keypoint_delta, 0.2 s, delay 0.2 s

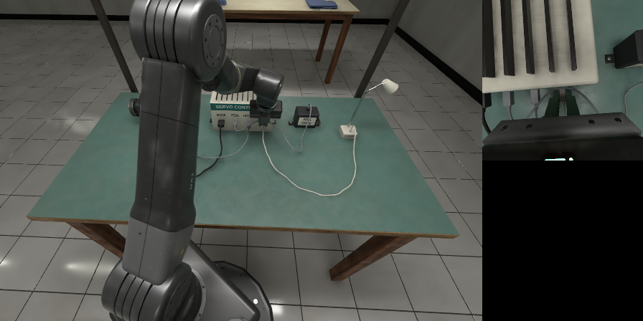R 87 534 650, 2 93 36, 100 0 -4, 12. Camera 1421, 0 76 65, 100 0 0

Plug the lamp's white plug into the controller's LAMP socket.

R501500507513498504490498505
